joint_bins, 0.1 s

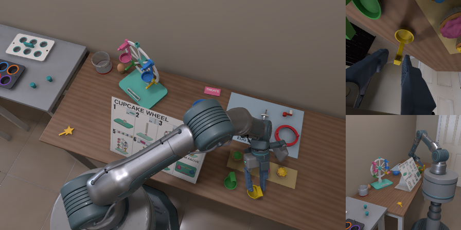R joints 43 61 85 129 -62 -39, 336 -513 91, -61 -37 -71, 53 -85 -1, 36. Torso joints 248. Base. Camera 41 -287 1161, 39 19 -90, 37 -93 -3

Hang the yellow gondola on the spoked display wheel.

128 128 129 127 129 129 103 128 128 128 128
